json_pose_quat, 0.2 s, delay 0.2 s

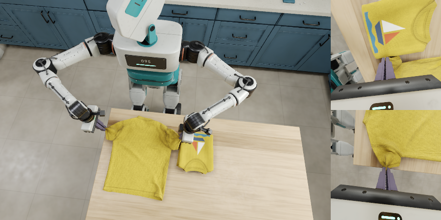R 443 -213 54, -1 16 -99, 100 -2 -1, 4. L 447 220 65, -1 -15 -99, 100 -3 0, 3. Base. Camera 771 170 1155, -40 -5 -92, -11 99 0
{"right": {"position": [0.443, -0.213, 0.054], "rotation": [0.060, -0.713, -0.697, -0.051], "gripper": 0.004}, "left": {"position": [0.447, 0.220, 0.065], "rotation": [0.053, 0.714, 0.696, -0.057], "gripper": 0.003}, "base": [0.000, 0.000, 0.000]}

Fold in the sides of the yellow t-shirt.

{"right": {"position": [0.444, -0.218, 0.054], "rotation": [0.064, -0.712, -0.697, -0.054], "gripper": 0.001}, "left": {"position": [0.445, 0.225, 0.065], "rotation": [0.058, 0.713, 0.696, -0.059], "gripper": 0.001}}
